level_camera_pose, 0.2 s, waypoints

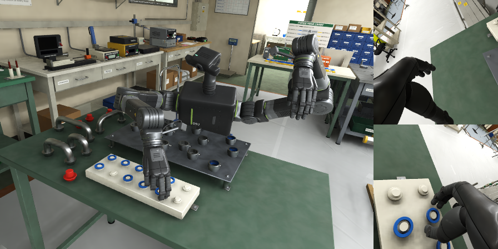R -40 513 603, 0 100 0, 33 0 -94, 43, tips 15 18 124, 24 75 125, 6 76 125, -10 40 66, -22 39 59. L 379 276 775, 0 100 0, 19 0 98, 96, tips 15 12 123, 21 -106 124, 4 -106 125, -13 -107 122, -28 -104 102. Base. Camera 1411, 4 43 90, 100 -8 0
R490628401500600500533500406043t500500500i500500500m500500500r500500500l500500500 L595569444500600500519500598096t500500500i500500500m500500500r500500500l500500500 B500500500

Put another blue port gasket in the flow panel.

R490629401500600500532500405043l500500499
